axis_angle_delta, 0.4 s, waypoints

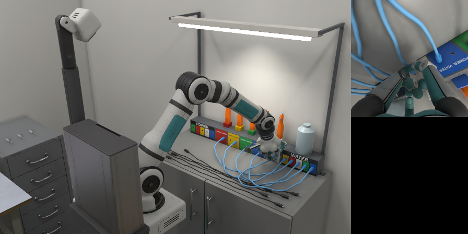R 714 -117 44, 42 4 -91, 90 8 42, 39, tips 0 28 100, 5 -1 141, 16 22 108, -16 22 108, -10 -2 144. Base. Camera -586 -856 875, 63 67 -39, 72 -70 -3

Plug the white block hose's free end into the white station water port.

position: 0.6 -0.1 0.2; rotation: 0.06 -0.99 -0.16 3.0; gripper: 3.9; thumb: 0.0 0.0 0.0; index: -2.2 0.2 -1.8; middle: 0.0 0.0 0.0; little: 1.9 0.4 -1.3
base: 0.0 0.0 0.0
